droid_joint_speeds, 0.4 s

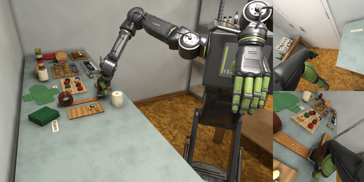R joints 50 120 -94 110 66 -70 139, 71 -661 883, 1 1 -100, -72 -69 -2, 30, tips 16 16 109, 16 78 109, 6 45 63, -10 43 57, -22 42 51. L joints 115 8 -86 102 79 -95 93, 421 -65 1150, 0 0 -100, -100 0 0, 96, tips 15 12 123, 21 -106 124, 4 -106 125, -13 -107 122, -28 -104 102. Torso joints 431. Base. Camera 941 -174 1400, -85 -28 -45, -32 95 1

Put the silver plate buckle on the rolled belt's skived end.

[-0.01, -0.08, -0.09, -0.04, -0.05, 0.07, 0.08, 0.84, 0.000, 0.000, 0.000, 0.000, 0.000, 0.000, 0.000, 0.000, 0.000, 0.000, 0.000, 0.000, 0.000, 0.000, 0.000, 0.00, 0.00, 0.00, 0.00, 0.00, 0.00, 0.00, 0.00, 0.000, 0.000, 0.000, 0.000, 0.000, 0.000, 0.000, 0.000, 0.000, 0.000, 0.000, 0.000, 0.000, 0.000, 0.000, 0.000, 0.000, 0.000, 0.000]
